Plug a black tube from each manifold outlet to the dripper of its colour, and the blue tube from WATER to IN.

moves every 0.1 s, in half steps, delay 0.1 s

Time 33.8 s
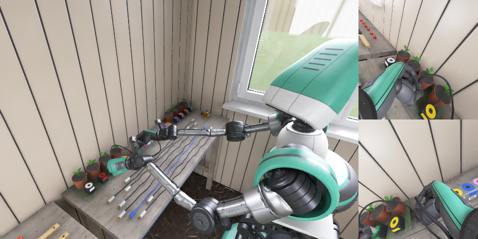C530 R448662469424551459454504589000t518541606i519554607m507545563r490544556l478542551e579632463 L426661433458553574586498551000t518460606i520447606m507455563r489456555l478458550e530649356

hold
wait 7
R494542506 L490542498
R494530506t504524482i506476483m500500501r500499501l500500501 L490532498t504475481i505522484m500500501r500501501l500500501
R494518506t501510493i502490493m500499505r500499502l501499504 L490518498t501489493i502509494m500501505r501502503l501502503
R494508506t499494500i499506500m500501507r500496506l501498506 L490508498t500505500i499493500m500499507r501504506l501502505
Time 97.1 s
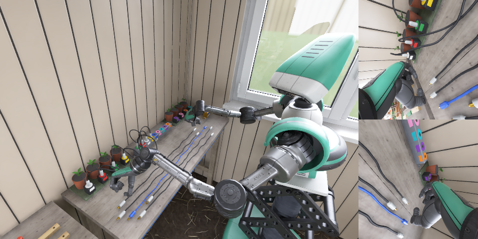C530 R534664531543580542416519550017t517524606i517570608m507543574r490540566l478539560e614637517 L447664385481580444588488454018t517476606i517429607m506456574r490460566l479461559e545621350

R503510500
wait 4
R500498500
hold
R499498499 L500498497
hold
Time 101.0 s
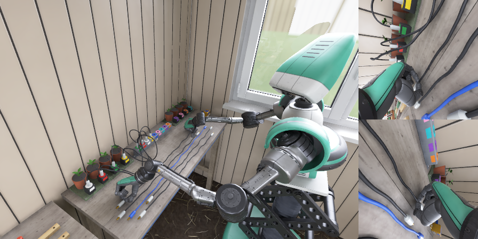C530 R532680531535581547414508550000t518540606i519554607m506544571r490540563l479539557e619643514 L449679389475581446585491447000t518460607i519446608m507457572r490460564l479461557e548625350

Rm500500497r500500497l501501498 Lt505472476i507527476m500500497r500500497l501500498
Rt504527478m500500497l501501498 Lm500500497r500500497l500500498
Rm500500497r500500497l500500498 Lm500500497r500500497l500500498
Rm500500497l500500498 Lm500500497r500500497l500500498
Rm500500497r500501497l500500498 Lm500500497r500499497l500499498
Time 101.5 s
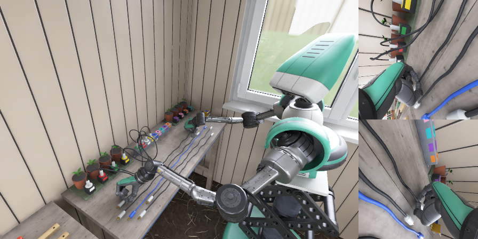C530 R532680531535581547414508550000t518541606i519554607m506544567r490540560l479540554e619643514 L449679389475581446585491447000t518459606i519446608m507457567r490460560l479460554e548625350

Rm500500497l500501498 Lm500500497l500499498
hold
Rm500501498r499501499l500501499 Lm500499498r499499499l500499499
R503504500l500501499 L501504499l500499499
R503500500r500501499 L501500499m500499499r500499499
R501492501r500502499 L501490499r500499499
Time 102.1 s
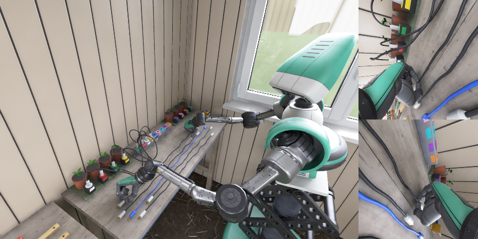C530 R532680531535581547414508550000t518541606i519554607m506545563r490541557l478542551e619643514 L449679389475581446585491447000t518459606i519446608m507456563r490459557l478458551e548625350

R501480501t505527477 L500480497
R501466501t504526479i506475480 L499466499t504474478i506526478r500499499
R503456500t503522482i505478483m500501499r500501499l500501499 L500456500t504477482i506523482m500499499l500499499
R501456501t502519486i504481487m500501498r500501498 L500454500t503481486i505520486m500499498r500499498l500499498
R500460500t501515490i503484491l500501499e494484511 L500460500t502484489i504517489
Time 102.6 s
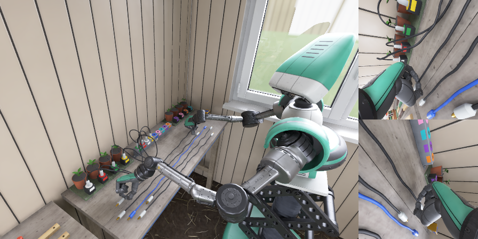C530 R532674531536581547414509550000t518541606i519554607m506545562r490543556l478542551e618642515 L449673388475580446585491447000t518460607i519446608m507455562r490457556l478458551e548624349

R500472500t501514491i503486492 L500472500t501486490i503515490r499499499
Rm500499501r500500501l500499500 Lt502485490m500500501r499499500l500500501
Ri503485491 Lr500500501
Rl501499501 Ll500501501
L500500500
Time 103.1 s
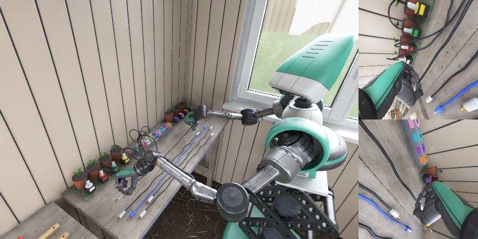C530 R532668532536581547414509550000t518540607i519553608m506545562r490544555l478542550e617640517 L449667388475581446585491447000t518460607i519446609m507454562r490457555l478457550e547622348

hold
Ll501500500
hold
R501494504499502504500 L507490507503498500500
R501484513496506510500 L518476522508496500500
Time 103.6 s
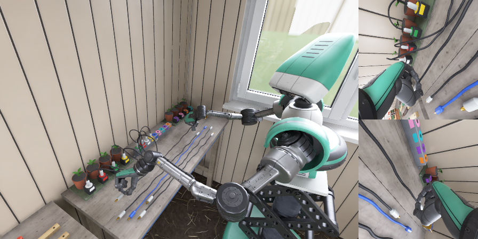C530 R532668532536581547414509550000t518540607i519553608m506545562r490544556l478542550e617640517 L449667389475581446585491447000t518460607i519446609m507454562r490457555l478458550e547622349

R504474524493510515500 L530456540517492500500e500486492
R505464531488514522500 L543442556524488499500
R505458537487516527500 L551432565528486501500t502484489i503517489m500501501
R504458538485518528500 L553432569530484499500t502481486i504519486
R505464537487518527500 L551434570530484499500t503478484i505521484
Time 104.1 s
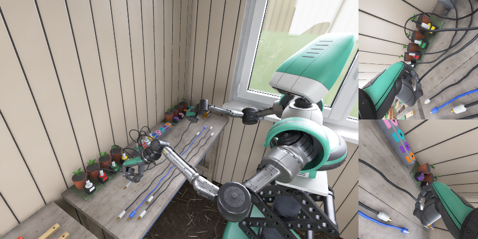C530 R533660538525590536419499559000t518540607i519553608m506545562r490544556l478542550e621640521 L459654401479589460589500454000t518460607i519447609m507455563r490457555l478458550e547619347

R506470538487518527500 L548440576531484498500t504476481i506523481
R506474538487518527500 L545448581531484498500t504474478i506525478
R508480537485518528500 L542456587533484499500
R508484537487518527500 L541466591533484499500t503477483i505522483m500499498r499499499
R509488538487518527500 L538474594533482499500t502481486i504519486l500499499e485518548
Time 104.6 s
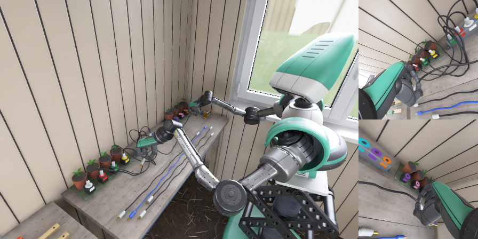C530 R533654547507597522432489572000t518540607i519553608m506545562r490544556l478542550e626642524 L470641422484597483595510469000t518460607i519447608m507455563r490457555l478458550e544622354

R508488537487516527500 L535482597533482499500t501485490i503515490e485520553
R508492537485516528500 L532488600533484499500t502485490e488524559
R509492536485518528500 L531494601533484499500m500500501r500500501l500501501e492528564
R509494536487518527500 L529494602534484501500e496526565
R511496537487518527500 L531494601534484501500l501501501e497526566
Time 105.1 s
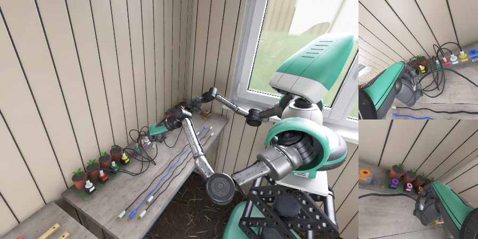C530 R535652556486598510447484583000t518540607i519553608m506545562r490544556l478542550e632645524 L479638449485598509598516488000t518460607i519447609m507454561r489456555l477458550e541628370

R511496537487518527500 L531494601534484501500e500524569
R509498536485518528500 L528496601533482499500e504524571
R508498537485518528500 L528496601533482499500e509520572
R509498536485518528500 L531496601533484499500t502482487i504518487m500501501
R509498536487518527500 L531496601534484501500
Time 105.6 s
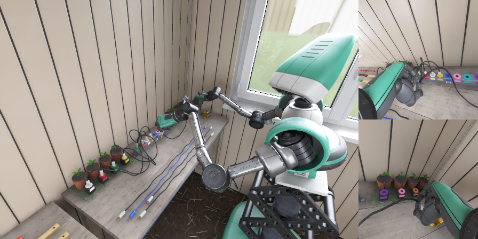C530 R536651565464593502465484592000t518540607i519553608m506545562r490544556l478542550e637649523 L486636475482592535598516508000t518460607i519447609m507454562r490456556l478458551e543634388

R509500536487518527500 L531496601534484501500t502485490i503515490
R508500537487518527500 L529496602534482501500
R506502535487518527500 L528500601534482501500e524506574
R506502535485518528500 L527508599534482501500t502483488i503516488e526504570
R504504535485518528500 L518522591531484501500t502480486i504519486
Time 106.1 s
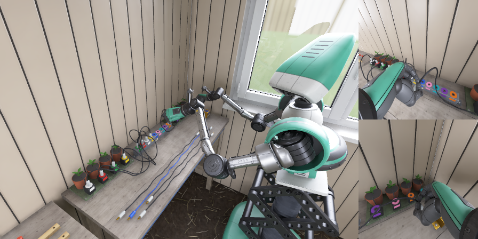C530 R537651574445583499482489598000t518540607i519553608m506545562r490544556l478542550e639652521 L493635500477580555596511524000t518460607i519447609m507455563r490456556l478458551e547637404

R501506535487518527500 L511540584528486501500t503478483i505521483
R495510538487518527500 L503558569525486500500t504475480i506523480
R487518541487518527500 L496572557523488500500t504473478i506525478
R481522538488516525500 L492574544520490500500t505471475i507527475
R480522531490512521500t502517488i504484489 L491564531514494500500
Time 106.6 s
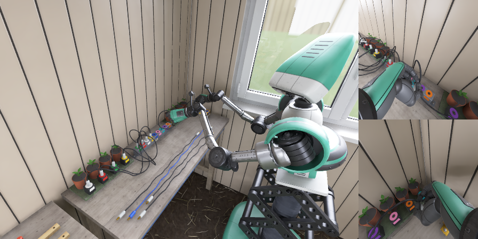C530 R535653584425566500500500600000t518540607i519553608m506545562r490544556l478542550e638654517 L495648522468564570592503539000t518460607i519447609m507455563r490456556l478458551e557640419

R486516520494508514500t502520486i504482487m500500501e492498497 L493542518510496502500
R493506510 L497520508
R499500501t501516489i503486490m500501500 Lt504474479i506525479m500499499
Lt503478483i505522483m500499498r500499498l500499499
L500498497t502481486i504519486m500499498
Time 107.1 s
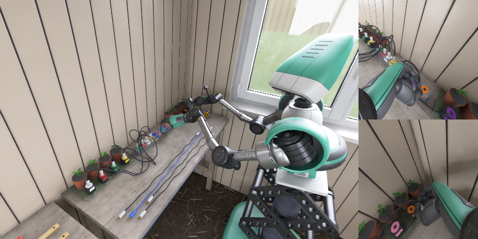C530 R532656588420560502505504600000t518540607i519553608m506546562r490544556l478542550e637654517 L494655526466559573591501542000t518460607i519447609m507455562r490456556l478458551e559640421

Rt501516490m500499500 Lt502485489i504516489r500500499
Li503516489
Lm500501501r500500501l501501501
R499498499 L499500501e493492501
R489498500500500503500 L490498518503500500500r500501501e490476515
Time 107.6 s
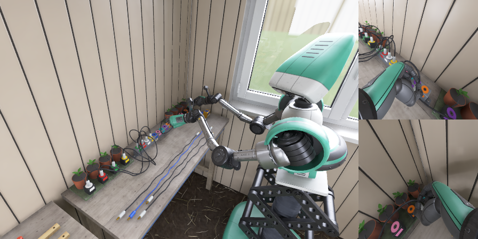C530 R532656588420560502505504600000t518540607i519553608m506545562r490544556l478542550e636654516 L494655526466559573591501542000t518460607i519447609m507455561r490456555l478458550e559640421

R473498501499502504500 L481496538506498500500m500500501e491458534
R462500501499502504500 L478496549506498500500t502482488i503517488e495446547
R459500501500500506500 L478498546506500500500t503480486i504519486e501446547
R463498499500500506500e481482510 L484496527t503477483i505522483
R468498498500500506500e488480517 L494498508t504475480i506524480
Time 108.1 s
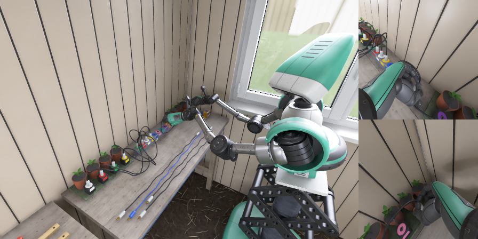C530 R525656588418558502505504600000t518540607i519553608m506545562r490544556l478542550e631652516 L489655534465557575591500542000t518460607i519447609m507455562r490457556l478458551e558630429

R479504501e494486514 L499504499i506523480
R489510503 L499510501t503479484i505520484m500500499r500499499l500499499e499492504
R497514503 L497514503t502483488i504517488e499490504
R499512501 L499510501t502484490i504515490e497492503
R500512500 L500512500e499496501
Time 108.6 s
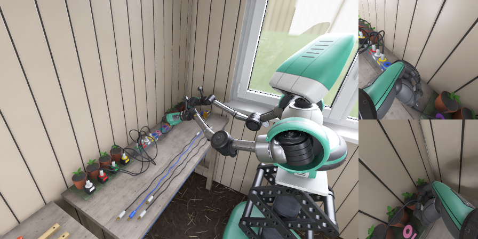C530 R520658588417555502505504600000t518540607i519553608m506545562r490544556l478542550e630649518 L488656536465556575591500542000t518460607i519447609m507455562r490456555l478458550e558627431

R501514499 L500514497m500500501l500501501e497498500
R501514499 L500516497t502484489i504515489e499498501
R500518500t502517488i503484489 L500518500t502481487i504518487r500501501e499498501
Rt502520486i504482487 L497516500t503478484i505520484l501500500
Rt503522483i505480484 Lt504476482i506522482
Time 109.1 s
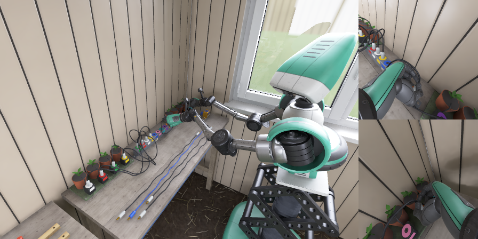C530 R520660588416555502505504600000t518540607i519553608m506545562r490544556l478542550e630649518 L489658536465556575591500542000t518461607i519447609m507455562r490457555l477458551e558626431

Rt503525481i505477482 L497510500t504474479i506524479
Rt504527478i506476479 Lt505471476i507526476
R499510501t505529475i507474476 Lt505471475i507527475
R497516503 L497516500
R497522503 L496524501t505471475
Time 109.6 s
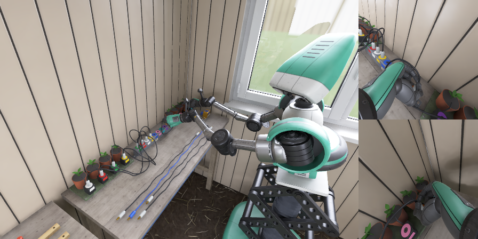C530 R520661588416555502505504600000t518540607i519553608m506545562r490544556l478542550e630649518 L489659536466556575591500542000t518460607i519447608m507455562r490457556l478458550e558626431

R496528501i507474477 L494530500e506494509
R494534503 L493534501499498499500e504492510
R493540504 L492538500e507494510
R493544507 L491542503e508500511
R494542506 L491538503e507498510
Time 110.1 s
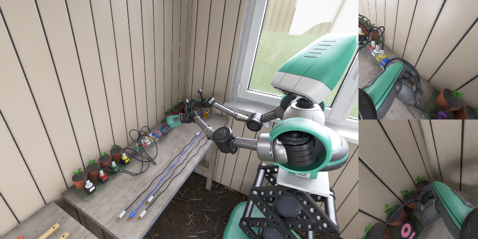C530 R520662588416554503505503600000t518541606i519553607m506545562r490544556l478542550e629649518 L489660536465555576591500542000t519459606i519447608m507455562r490457556l478458550e559624433

R494542506 L490542501e507500510
Lt504472477i506528477
Rt505528477
hold
hold
hold
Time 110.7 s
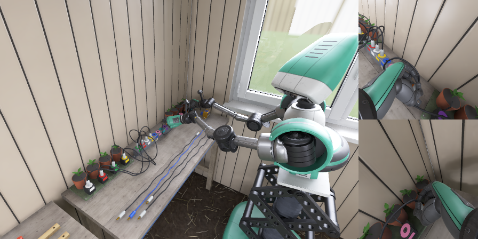C530 R520662588416554503505503600000t519541606i519553607m506545562r490544556l478542550e629649518 L489661536465555576591500542000t519459605i520446607m507455562r490457556l478458550e559623434

R494528506t504525480i506476481m500500501r500499501l500500501 L490528501t503475481i505525481m500500501l500500501
R494516506t501512492i502489492m500499505r500498503 L490516501t501488492i502512491m500501505r500502503
R494506506t499496500i499505499m500501508r500499505l501498504 L490506501t499504500i499495499m499499507r500501505l501502505
R497498503t499489501i498512501m500499509r500498505l501498505 L493498498t499511501i498488500m499501509r500501506l501503508
R513494502t498487502i497514502m500499507 L500494486t499512502i498487501m500501507r500501504e476502473
R534488498t499493502i499504501r500500502 L512488469t499507503i499495502r500500502
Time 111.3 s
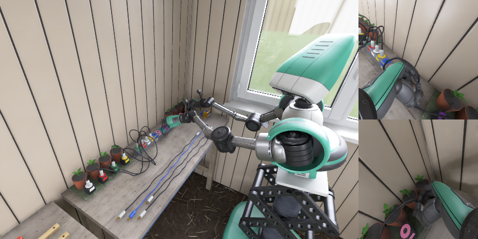C530 R519662589417556502505504600000t518536605i519558607m507544570r490542561l479540554e629649518 L488661536465556575591499542000t518464605i519441606m506455570r490459561l479461556e557624432

R557478490500498497500t499495500i499503500r500500502l500500502 L524478447497502500500t499506501i499496501r500500502
R570464477503496494500t499495500i499505500 L534470428494504500500t499506500i499495500r500500502
R569450459506490489500r500500502l500500502 L535456416489506500500r500500502
R563440445509486483500t500497500r500500502l500500502e558512514 L534446411484510498500t500502499e454492403
R551440437512482478500e548500521 L529440409480512500500r500501501e456478406
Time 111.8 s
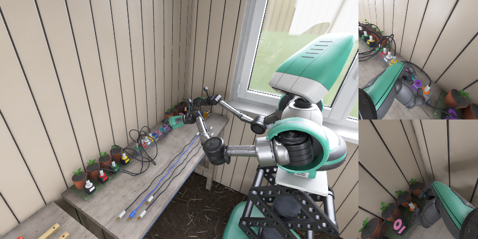C530 R532655585419559501503502600017t517525607i517569608m507543574r490541564l478540558e640655518 L494654522467559573591501541017t517476607i517431608m507456574r490459565l479461559e546627413

R541450436513480473500r500499501 L523444406477514500500e463472407
R528464440513478471500 L512454400473514498500e471472406
R517476445515478469500 L498462397470516498500e476468406
R507486449516476468500 L484476394468518498500e483466405
R501492452516476468500 L472486393465520498500e490464406
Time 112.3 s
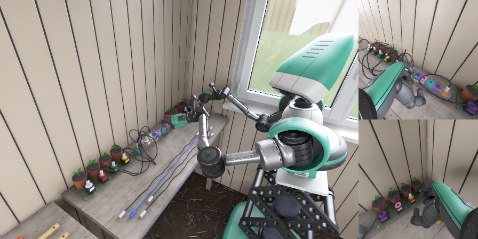C530 R543644568437577496484491598018t517523607i517570608m507543574r490540566l478540559e648652524 L498642495476575562596509528018t517476606i517430607m507456574r490460566l479461559e536619385

R499496456515478469500 L462496395463522497500e496466412
R497500456515478469500 L457502397463522497500e501468421
R495502457515478469500 L454506397465520498500e507470427
R492502460516478471500 L454506400465520498500e511470434
R492506460516478471500 L454508400465520498500e512474441
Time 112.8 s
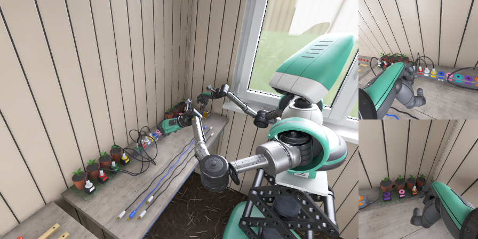C530 R543644557461592498461486591018t517523607i517570608m507543574r490540566l478540559e644647529 L488642468486591539599512507018t517476606i517430607m507456574r490460566l479461559e537611365

R489508460515478469500 L454510400465520498500e514476448
R488508459515478469500 L451510400463520499500
R489508460515478469500 L451508400463520499500
R489510460515478469500 L454510400465520498500
R489510460516478471500 L455508402465520498500
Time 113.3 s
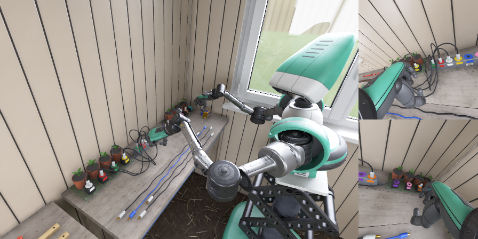C530 R541646548484599504443487581018t517523607i517570608m507543574r490540566l478540559e638643530 L477645444491599513599510487018t517476606i517430607m507456574r490460566l479461559e540607355

R489512460516476471500 L455508402463520499500
R489514460516478471500 L455510402463520499500
R491516459513478471500 L455514402463520499500
R491518459513478471500 L457518400465518498500e510486479
R492522460516478471500 L459526400466518499500
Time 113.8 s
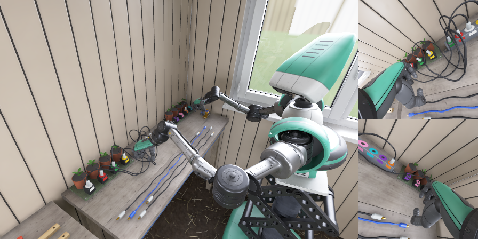C530 R539649538508598517425494566018t517523607i517570608m507543574r490540566l478540559e630639529 L466647418492598483595502468018t517476606i517430607m507456574r490460566l479461559e543604348

R492526457516478471500 L464530402466520499500
R495530455516478471500 L466540402466520499500
R497538453515478469500 L469546405468518498500
R501550452515478469500 L472552405469516499500
R502554453515478472500 L475554410470516501500
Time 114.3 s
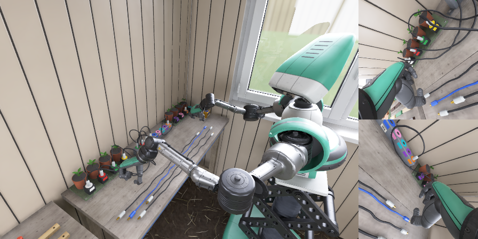C530 R539657527530589535413510549018t517523607i517570608m507543574r490540566l478540559e621637524 L455657389489588455588488454018t517476606i517430607m507456574r490460566l479461559e546604343

R502550459513482476500 L480548422475514500500
R503540469510486482500 L486536439480512500500
R502524482506492489500 L492520466489506500500
L497508489
L500500500499500501500
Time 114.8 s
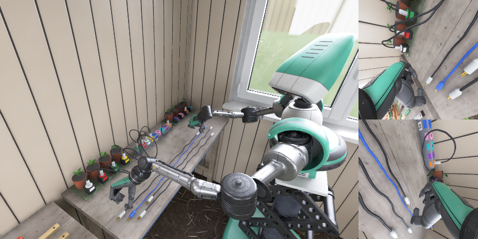C530 R540667520539579547410521539018t517523607i517570608m507543574r490540566l478540559e619639520 L451666373484580442583479448018t517476606i517430607m507456574r490460566l479461559e547605342

hold
hold
R497518497t500503500i500497500 L504516507t500497500i500503500
R494538494t501505500i501495500 L507534513t501495500i501505500
R493554493i501495500 L508552517
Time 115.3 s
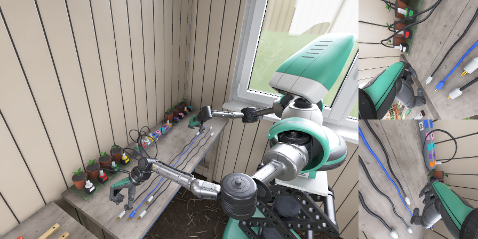C530 R539668520539579547410521539017t517524607i517569608m507543574r490540566l478540559e619639520 L451667373483579441583479448017t517476606i517430607m507456574r490460566l479461559e547606342

R492556494499502501500 L507552516i500503500
R496546496t500502500e502506493 L507544510
R499528499t499500499i500496499 L501528504t499500499i500503499
R497512503t501508496i502489495m500500498r500501498l501500498 L497512503501500501500t500490496i502512495m500500498r500499498l500499498
R496510504501500501500t501513494i503486493m500500497r500500497 L494506506501500501500t500498501i500502501m499500500r500500501l500500501
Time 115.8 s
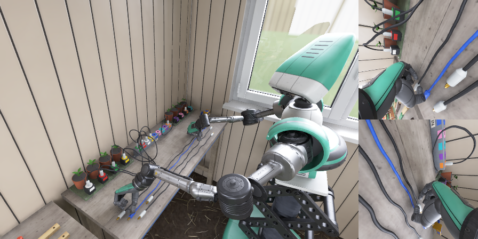C530 R538679518539580546411520540009t517529607i518563607m507543574r490540566l478540559e619641518 L452678376483579441583479448010t518471606i518436607m507456574r490460566l479461559e546609344

R491510506503500506500t502517492i503484492m500500497r500500497l501500497 L491506506503500506500t500498500i500502500r499500500l501500500
R491508506504500510500t501510496i501490497m500500497r500500497 L490506507507500510500t501495498i501504499m500500497r500500497l501499498
R493510504505498511500t499494504i497510506m500500502r500500502l500500502 L491506506508500511500t501492497i501506498r500500497l501500497
R496514501505498511500t499493504i496512505m500500504r499501503l500500502 L493506504508500511500t500502502i499495503m500500502r500500502l500500501
Rt498493504i493515505 L494506503506500509500t499506503i498491504m500500502r500500502l500500502
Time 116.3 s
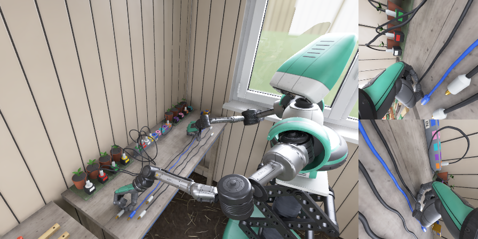C530 R535679519531581549409511540000t518535605i521553605m507543572r490540564l479540557e621642518 L450679378478581445584488448000t518462604i519446604m506456570r490460563l479461557e546610344

Rt499498501i495513505r500500502l500500502 Lt499506503i498490505m500500502r500500502l500500502
Ri496510504 Lt500502501i498491504m500500501r500500501
Rt500502500i498503503 Lt500498500i499498503
Rt501505500i500498502 Lt500495500i500503502
Ri500497501 Lt500495500i500504501
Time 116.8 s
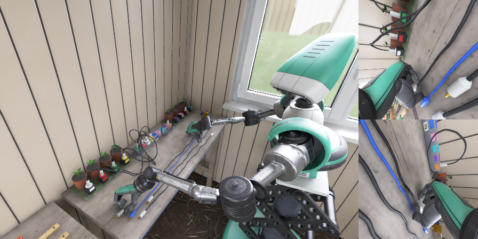C530 R535680519529581551409508540005t517532607i518562607m507543574r490540566l479540560e621642518 L450679378475581447585492447003t517467607i518440607m506457574r490460566l479461559e547610343

Rt500504499i500497501 Li500504501
Ri500497501 Li500504501
Ri500497502 Lt500499500i500504501
Rt500501500i500497501 Lt500498500i501505500
Rt500502500i500496501 Lt500496499i500500499
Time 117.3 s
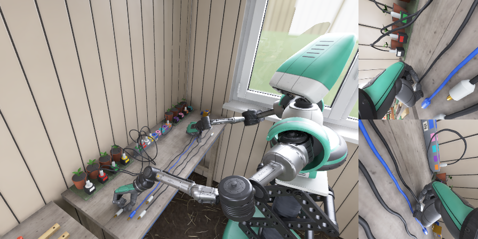C530 R535680520529581551409508540000t517537606i518558607m507543574r490540566l479540560e621642518 L449678379475581447585492447000t517463607i518444608m506457574r490460566l479461559e547610343

Rt500502500 Lt500495499
Rt500503500i500496501 Lt501490493i502511494m500500499r500500499l500500499
Rt500504500i500496501 Lt504481485i505521486m500500497r500500497l500500497
Rt500504500 Lt505474478i507527479
Rt500505499i500495500 Lm500500497r500500497l501499497
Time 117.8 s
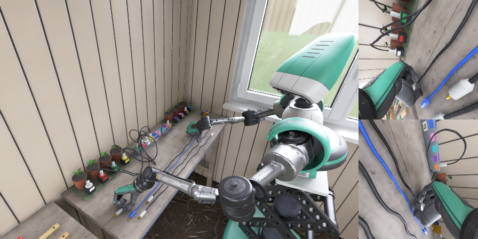C530 R535679520529581551409508541000t517539607i519556608m507543574r490540566l479540560e621642518 L449679379475581447585492448000t518459606i519445606m506457572r490460564l479461557e547610343

Rt502511493i502490494m500500499r500500499l500500499 Li506525480m500500497r500500497
Rt504522483i505480485m500500497r500500497l500500497 Lm500500497r500500497l501499498
Rt506528475i507474478m500500497 Lm500500497r500500497l500500498
Rm500500497r500500497l501500497 Lm500500497l500500498
Rt505527477m500500497r500500497 Lm500500497r500499497l500500498
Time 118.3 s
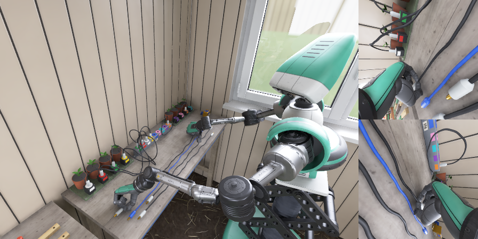C530 R535679520530581550409508541000t518542606i519555607m507543572r490540564l479540557e621642518 L450679379475581447585492448000t518459605i519445606m506457568r490460560l479460554e547610343

Ri506474480m500500497r500500497l501501498 Lm500500497l500499498
Rm500500497r500500497l500500498 Lm500499498
Rm500500497r500500497l500500498 Lm500499498r500499499l500499499
Rm500500497l500500498 Lm500499499
Rm500500497r500501498l500501498 Lr499499499
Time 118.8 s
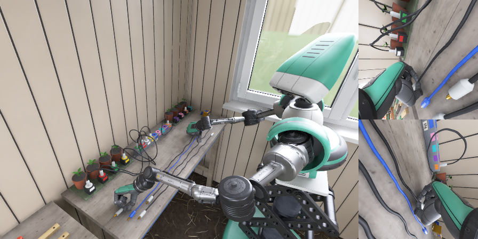C530 R535679520530581550409508541000t518542606i519555607m507543566r490540559l479540554e621642518 L450679379475581447585492448000t518459605i519445607m506456563r490459557l478459551e547610343

Rl500501498 Lr499499499
Rm500501498r499501498
R503506500r499501499l500501499 L501502499r500499499
R503500500m500501499 L501496499
R504490501r500502499 L500486497
R504478501i506474479 L500474497t504476480i506525481
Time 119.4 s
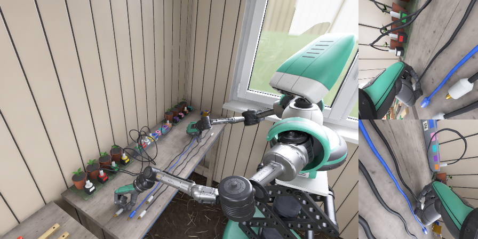C530 R535679520530581550409509541000t518542606i519555607m507545563r490542556l478542551e621642519 L450678378475581447585491447000t518459606i519445607m506455563r490457556l478458551e547610343

R501462501t505525478i506475480 L500460500t503479483i505522484m500499498r500499499l500499499
R500454500t504522482i505478484m500501498r500501499l500501499 L501454501t503482487i504519488r500499498l500499498e502480493
R500458500t503518486i504481488r500501498l500501498 L500456500t502486490i503515491m500499498
R501466501t502515489i503484491m500501498 L500466497t502487491i503514492r500499500
R500480500t502513490i503486492 L500480500m500500501r500500501l500500501
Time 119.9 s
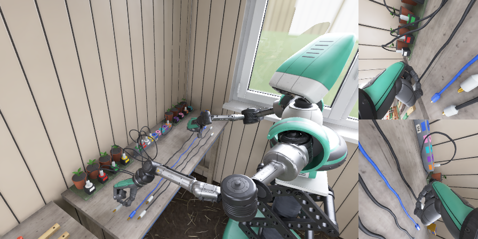C530 R535670520530581550409509541000t518542607i519555607m507546561r490544555l478543550e619639520 L450669378475581447585491448000t518460606i519446607m506454561r490456554l478457549e548606341

Rt502514490m500500501r500500501l500499501
hold
Lm500501501l501501501
R503500500m500499501l501500501
hold
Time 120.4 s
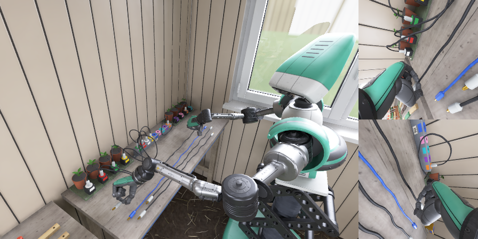C530 R535668520531581550409509541000t518541607i519555608m507546562r490544555l478542550e619639520 L450667378475581447585491448000t518460606i519446607m507455562r490457555l478458550e548606341

hold
L500502500
hold
hold
R500500500
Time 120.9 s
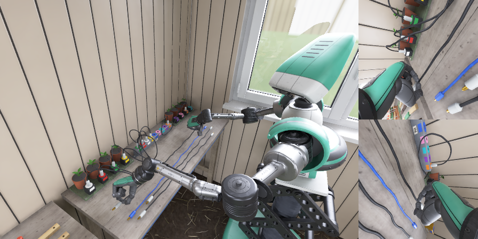C530 R535668520531581550409509541000t518541607i519555608m507545562r490544555l478542551e619639520 L450667378475581447585491448000t518460606i519446607m507455562r490457555l478458551e548606341

hold
R500496503499502504500 L507490507503498500500
R497492508496508510500 L518474522508494500500
R495488515490512515500 L533454540517490500500
R495482521485516522500 L544438555525486500500
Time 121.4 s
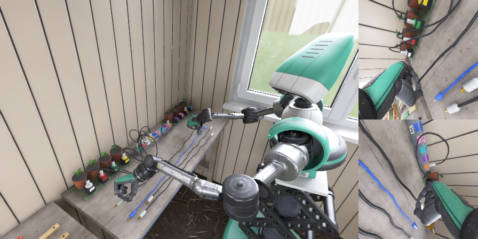C530 R534667521528584546411505545000t518541607i519555608m507545562r490544555l478542551e620640520 L453663382477584451587494450000t518460606i519446608m507455562r490457555l478458551e548605340

R495478524484520527500 L548430565528484501500t502484490i503515491
R494478525484520527500 L551430567528484501500t503482487i504518488
R491480525484520527500 L550434572530484499500t503479484i504520485
R491480525484520527500 L548440576533482499500t504476482i505522483
R493478524484520527500 L544446583533480499500t504474479i506524480
